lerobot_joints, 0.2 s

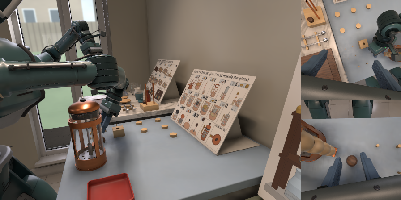R joints 88 -13 -106 66 -58 90 -120, 325 110 68, -50 -13 -86, -25 97 0, 40. L joints 122 81 -88 127 -73 90 21, 366 285 310, 36 -21 -91, -49 -87 0, 98. Torso joints 361. Base. Camera 326 -680 367, 26 93 -24, 96 -29 -6
{"right_j1.pos": 88.2, "right_j2.pos": -12.5, "right_j3.pos": -105.8, "right_j4.pos": 65.7, "right_j5.pos": -57.6, "right_j6.pos": 90.4, "right_j7.pos": -120.2, "right_grip.pos": 37, "left_j1.pos": 122.1, "left_j2.pos": 80.5, "left_j3.pos": -87.8, "left_j4.pos": 127.2, "left_j5.pos": -73.1, "left_j6.pos": 90.1, "left_j7.pos": 20.6, "left_grip.pos": 89, "t1.pos": 361.0, "forward.pos": 0.0, "left.pos": 0.0, "turn_left.pos": 0.0}

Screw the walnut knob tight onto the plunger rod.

{"right_j1.pos": 86.8, "right_j2.pos": -13.1, "right_j3.pos": -106.8, "right_j4.pos": 64.7, "right_j5.pos": -59.0, "right_j6.pos": 89.8, "right_j7.pos": -121.9, "right_grip.pos": 42, "left_j1.pos": 122.0, "left_j2.pos": 80.6, "left_j3.pos": -87.8, "left_j4.pos": 127.2, "left_j5.pos": -73.1, "left_j6.pos": 90.1, "left_j7.pos": 20.6, "left_grip.pos": 89, "t1.pos": 361.1, "forward.pos": 0.1, "left.pos": 0.0, "turn_left.pos": 0.0}
